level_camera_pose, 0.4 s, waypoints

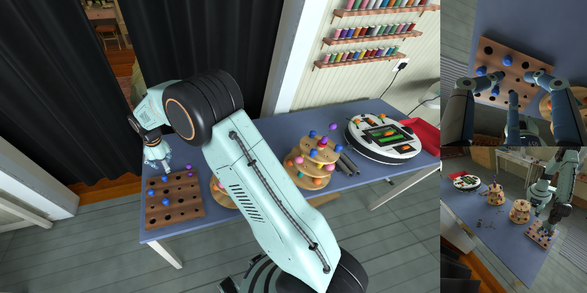R -240 612 444, 1 100 1, 99 -1 13, 40, tips 0 -29 146, 24 14 146, -24 14 146. Base. Camera 745, 0 74 67, 100 0 0
R440653361501600501599499513040t500500500i500500500m500500500 B500500500

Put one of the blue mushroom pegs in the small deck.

R435670361500600501596500527041
